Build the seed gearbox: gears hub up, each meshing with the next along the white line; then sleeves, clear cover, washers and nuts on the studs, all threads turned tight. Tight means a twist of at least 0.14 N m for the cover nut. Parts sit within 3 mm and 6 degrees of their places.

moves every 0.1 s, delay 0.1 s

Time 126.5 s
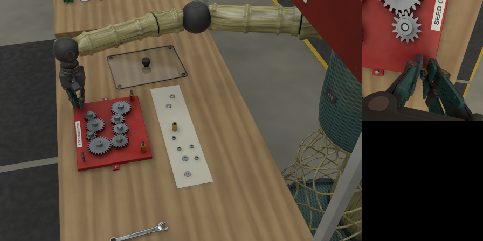C545 R405756536500600500400500492012e515698585

R500502500500500500511
R500501500
hold
R500497499
R500493499
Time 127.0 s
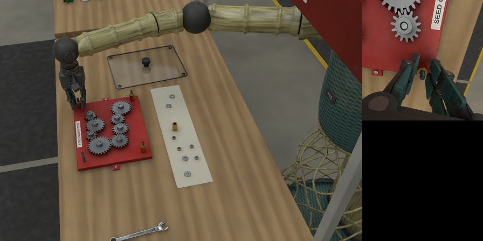C545 R405757536500600500400500492023e515698585

R501487499
R502476499
R505466499500500500509e501488506
R521468494
R537478489
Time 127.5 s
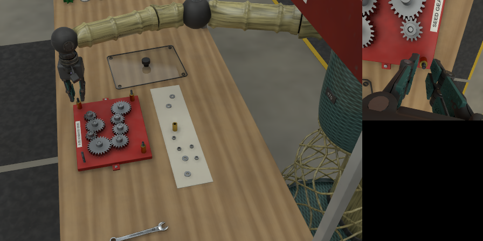C545 R407745535500600500400500492031e515694587

R546487488
R549494486
R550499484
R550500484e509506526
R551500485e510506525
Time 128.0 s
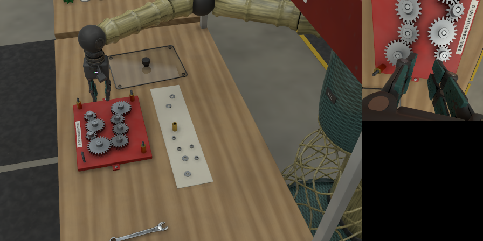C545 R432740528499600500400499492032e521693608

R550501486e510504523
R550500486e507504517
R550500485
R551500485
R551500485
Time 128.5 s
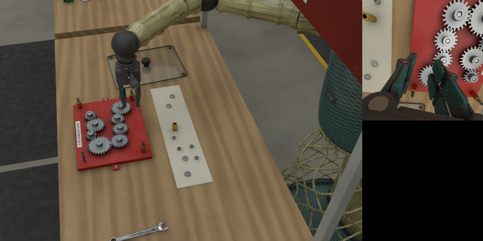C545 R459740520499600500400499492032e526695620

R550500485
R550502485
R549507486e503509505
R546513487e502512503
R536523489e501514500
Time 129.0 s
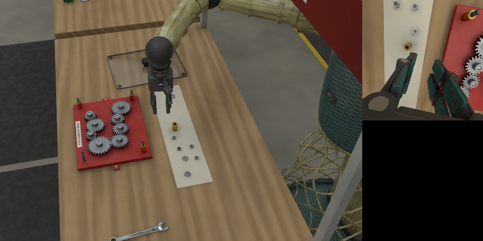C545 R486742512499600500400499492032e529696625

R525530492
R513526495
R505517498500500499500
R501507500
hold
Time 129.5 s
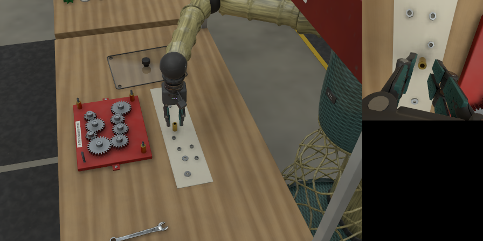C545 R495754510500600500400500492032e529702625

hold
R501500499
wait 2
R500505499
R500511499
R501514499
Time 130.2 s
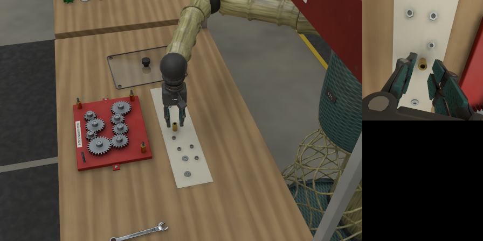C545 R495755510500600500400500492032e529702625

R501513499
R501508499
hold
hold
R500499500500500500478
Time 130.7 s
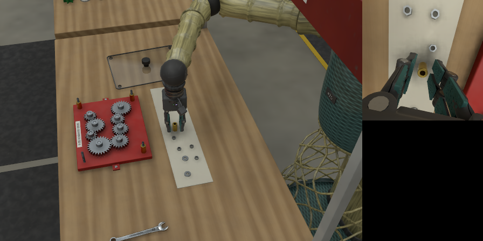C545 R495760509500600500400500492032e529704625

hold
hold
hold
R500500499500500500496
hold
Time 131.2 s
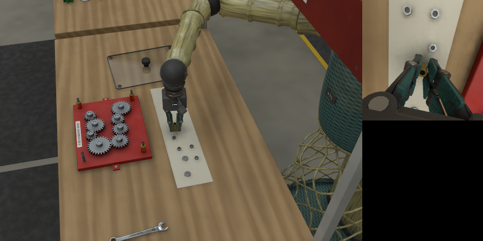C545 R495760509500600500400500492013e529704625

R500500500500500500496
R501500500500500500505
hold
hold
hold
R500494500
